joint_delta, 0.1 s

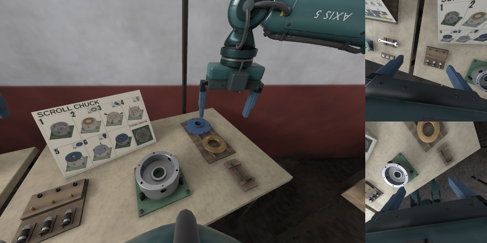R joints 124 32 -96 100 -60 96 -111, 403 -104 342, 0 0 -100, 0 -100 0, 110. L joints 12 132 -1 105 115 -93 30, 330 484 384, 2 31 -95, 35 -89 -28, 110. Torso joints 431. Base. Camera 116 2 523, 80 2 -60, 2 -100 0

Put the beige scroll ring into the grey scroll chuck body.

R501500500500500501500500 L602493390535477499496500
